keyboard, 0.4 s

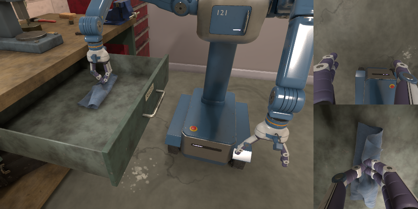R -259 414 773, 1 100 1, 99 0 -10, 0, tips 0 -8 146, 12 4 147, -12 3 148. L 352 546 427, -2 100 -5, -96 -1 30, 126, tips 0 75 145, 12 -74 147, -12 -74 147. Camera 1085, -2 59 81, 100 3 0

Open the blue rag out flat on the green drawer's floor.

R> a12 f7 w3 q5
